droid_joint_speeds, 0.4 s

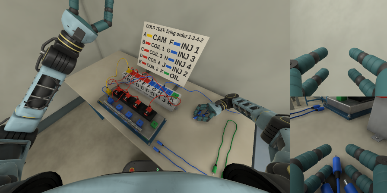R joints 48 58 -78 47 148 -101 -41, 393 -341 847, -24 90 -35, 97 26 0, 20, tips 18 -18 131, 19 18 131, -19 17 131, -19 -18 131. L joints 41 46 -25 120 -6 6 92, 506 103 1362, 44 -67 60, 16 -60 -78, 30, tips 19 23 131, 19 -24 131, -19 -24 131, -19 23 131. Torso joints 707. Base. Head -2 52. Camera 128 -3 1399, 61 -2 -79, -4 -100 0

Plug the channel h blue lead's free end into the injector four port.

[0.00, 0.09, 0.01, 0.15, 0.01, 0.05, 0.05, 0.82, 0.000, 0.000, 0.000, 0.000, 0.000, 0.000, 0.000, 0.004, 0.002, 0.000, 0.000, 0.000, 0.00, 0.00, 0.01, 0.01, 0.00, 0.00, 0.00, 0.73, 0.000, 0.000, 0.000, 0.000, 0.000, 0.000, 0.000, 0.000, 0.000, 0.000, 0.000, 0.000, 0.000, 0.000, 0.000, 0.000, 0.00, 0.00]
